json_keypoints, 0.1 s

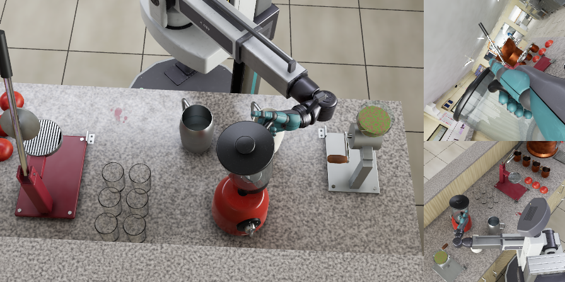R 297 640 1194, 89 42 16, 43 -90 0, 0, tips 63 97 79, 22 37 73, 5 34 72, -11 36 74, -28 41 72. Camera 903 1033 2501, -34 -33 -88, -73 68 3
{"arm": {"points": [189.9, 589.2, 1175.4, 292.9, 648.7, 1194.3, 301.4, 630.6, 1194.2], "thumb": [62.7, 96.6, 79.4], "index": [21.9, 36.8, 73.3], "middle": [5.2, 34.3, 72.5], "ring": [-11.1, 35.7, 73.8], "little": [-28.1, 40.6, 71.7]}}

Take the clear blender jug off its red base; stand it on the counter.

{"arm": {"points": [191.0, 588.8, 1184.9, 293.1, 648.1, 1208.4, 301.7, 630.0, 1208.5], "thumb": [58.3, 98.6, 78.4], "index": [21.7, 36.5, 67.5], "middle": [5.2, 34.8, 67.1], "ring": [-11.1, 34.8, 69.9], "little": [-28.1, 40.1, 70.7]}}
